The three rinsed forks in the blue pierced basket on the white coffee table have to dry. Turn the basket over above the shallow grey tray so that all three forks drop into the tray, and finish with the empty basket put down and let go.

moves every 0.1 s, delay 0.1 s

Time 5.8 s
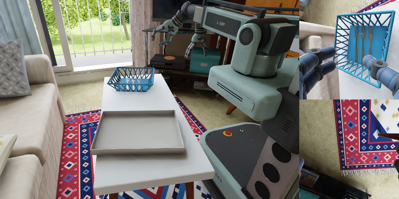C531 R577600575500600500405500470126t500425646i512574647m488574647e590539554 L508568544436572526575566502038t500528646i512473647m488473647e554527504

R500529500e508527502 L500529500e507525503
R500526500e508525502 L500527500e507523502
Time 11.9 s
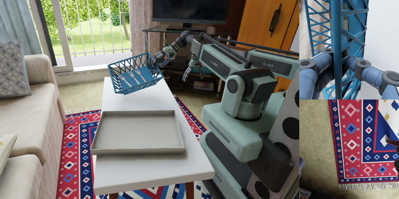C531 R577642575500600500405500470126t500425646i512574647m488574647e590581555 L504599528427567492561571536000t500503641i512490648m488491647e556564507

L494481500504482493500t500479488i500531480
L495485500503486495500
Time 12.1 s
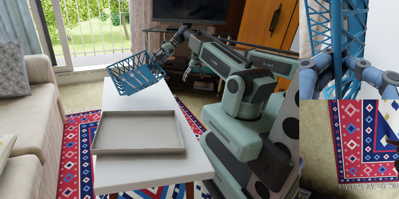C531 R577642575500600500405500470126t500425646i512574647m488574647e590581555 L504596528431571486560566545000t500503641i512490648m488491647e553559512

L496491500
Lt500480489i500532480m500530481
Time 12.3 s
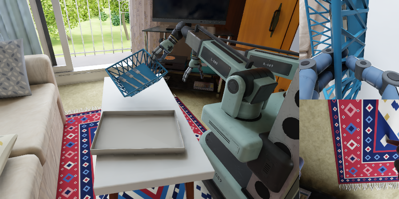C531 R577642575500600500405500470126t500425646i512574647m488574647e590581555 L503593528435574482558563551000t500503641i512490648m488491647e550555515

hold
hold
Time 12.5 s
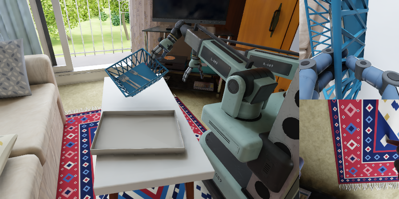C531 R577642575500600500405500470126t500425646i512574647m488574647e590581555 L503593528436575481558563552000t500503641i512491648m488491647e549554516

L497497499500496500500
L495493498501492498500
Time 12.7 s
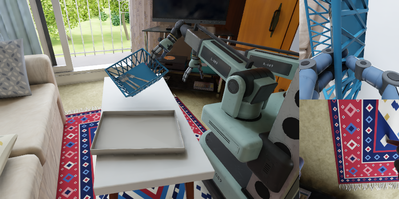C531 R577642575500600500405500470126t500425646i512574647m488574647e590581555 L503593528436575481558563552000t500504641i512490648m488491647e549554516

L490486497504487495500t500481490i500532479
L486481494506483493500
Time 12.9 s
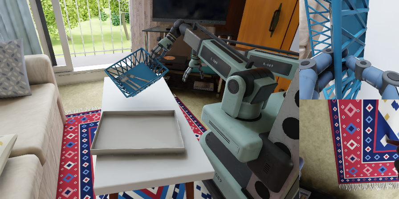C531 R577642575500600500405500470126t500425646i512574647m488574647e590581555 L502591527439576479556561556000t500504641i512491648m488491647e547553517

L482478491508481492500
L480478488509480491500
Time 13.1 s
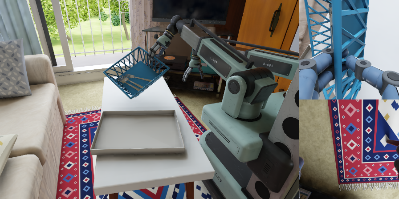C531 R577642575500600500405500470126t500425646i512574647m488574647e590581555 L500588526444580477554556563000t500504641i512491648m488491647e543549518

L478478484510480492500
L477479480511480492500t500481491m500531480
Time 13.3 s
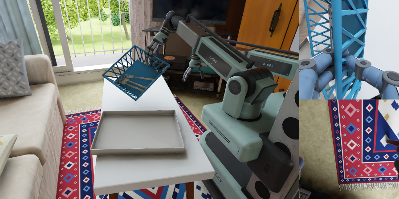C531 R577643575500600500405500470126t500425646i512574647m488574647e590581555 L497585524452584475549549572000t500504641i512491648m488491647e537543518

L476480475511480492500
L476481471512480492500
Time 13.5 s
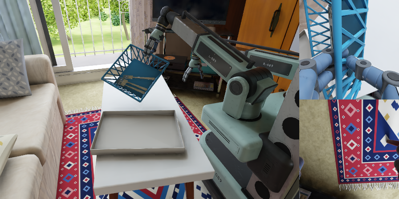C531 R577643575500600500405500470126t500425646i512574647m488574647e590581555 L493581521459588476543542580000t500504642i512491648m488491647e530539516

L476482466513481493500t500481491i500533478
L477483462514482493500
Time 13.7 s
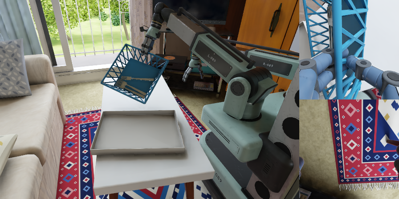C531 R577643575500600500405500470126t500425646i512574647m488574647e590581555 L489578517466591478535534587000t500504642i512491648m488491647e523534512

L478484457515482494500
L480484453516483494500
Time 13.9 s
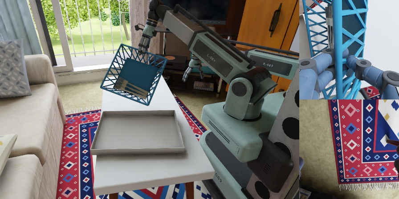C531 R577643575500600500405500470126t500425646i512574647m488574647e590581555 L486576511472594483527525593000t500504642i512491648m488491647e517530505

L482482448517484495500t500482492
L484480444518485496500
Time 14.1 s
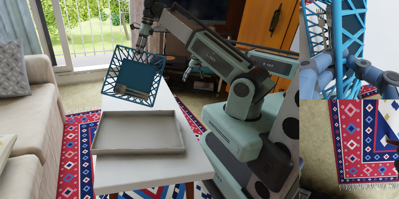C531 R577643575500600500405500470126t500425646i512574647m488574647e590581555 L483573503477597489519515597000t500504642i512491648m488492647e512527496

L486480441519486496500
L489480439520487497500
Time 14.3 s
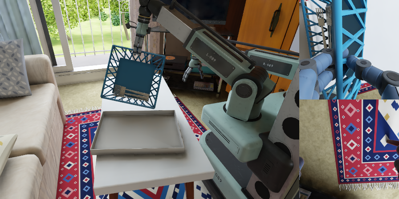C531 R577642575500600500405500470126t500425646i512574647m488574647e590581555 L480570495480598498511504599000t500504642i512491648m488492647e508524484

L491481438521488497500
L494483439521489498500i500534477
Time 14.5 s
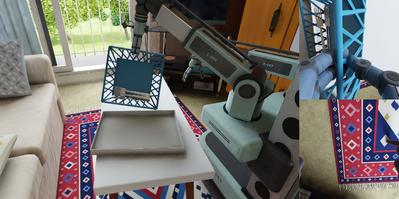C531 R577642575500600500405500470126t500425646i512574647m488574647e590581555 L478566485482598508503492600000t500504642i512491648m488492647e506521471

L495487444522491499500
L497490450523494500500
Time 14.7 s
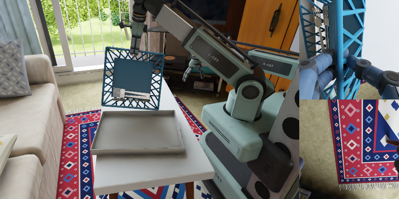C531 R577642575500600500405500470126t500425646i512574647m488574647e590581555 L477564475482597519497480598000t500504643i512491648m488492647e505520458

L497494458523496501500
L497496465524497502500
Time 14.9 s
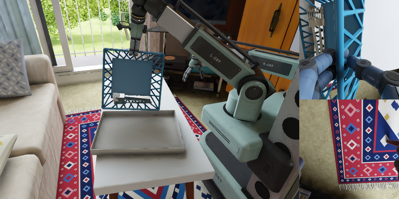C531 R577642575500600500405500470126t500425646i512574647m488574647e590581555 L477562468482593532493467594000t500504643i512491648m488492647e505520445

L497498471524499502500
L498499475525500502500
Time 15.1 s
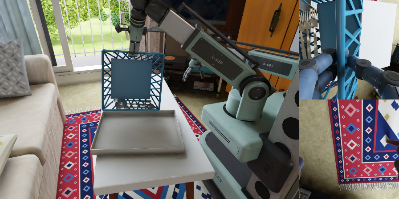C531 R577642575500600500405500470126t500425646i512574647m488574647e590581555 L476561462480588543492454589000t500505643i512491648m488492647e506522434

L499500477525502503500
L500501478525503503500
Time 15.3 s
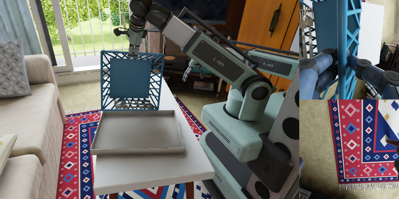C531 R577642575500600500405500470126t500425646i512574647m488574647e590581555 L476561459480581555493442581000t500505643i512492647m488492647e507526425

L501501478525504503500
L501502478524504503500
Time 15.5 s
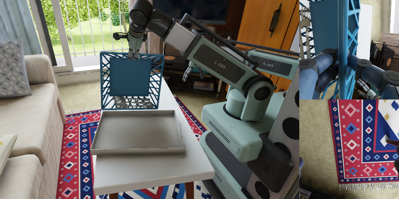C531 R577642575500600500405500470126t500425646i512574647m488574647e590581555 L476560456479572567495431573000t500505644i512492647m488492647e508530417

L501503478524504503500
L500503478524503503500
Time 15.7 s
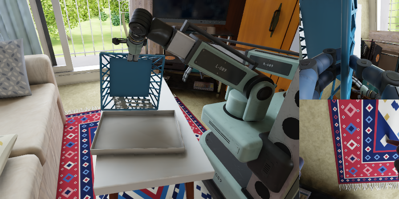C531 R577642575500600500405500470126t500425646i512574647m488574647e590581555 L476560452480562576498422563000t500506644i512492647m488492647e508535409

L499504479525502503500t500479488i500532477m500530479
L498504479525501503500
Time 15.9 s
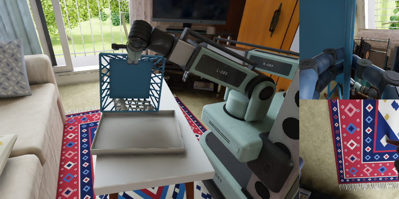C531 R577642575500600500405500470126t500425646i512574647m488574647e590581555 L477560449481550584500414552000t500507645i512493647m488493647e508540403

L498505479525500503500
L498504479525500503500t500476487i500530479m500529481
